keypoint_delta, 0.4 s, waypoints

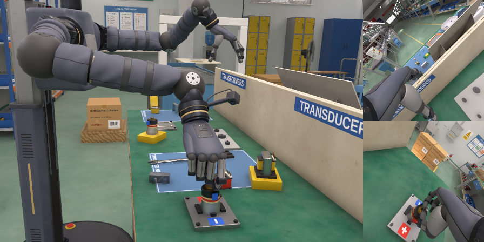R 65 295 622, 1 100 1, 30 0 -95, 2, tips 18 34 106, 19 58 108, 7 45 62, -10 42 56, -22 42 51. L 175 74 1304, 0 100 0, -100 0 2, 96, tips 15 12 123, 21 -106 124, 4 -106 125, -13 -107 122, -28 -104 102. Base. Camera 358, 1 24 97, 100 -2 0

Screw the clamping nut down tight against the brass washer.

R501501502513500493483500504t500507497i501493496m500500500r500500500l500500500 L500500500 B500500500
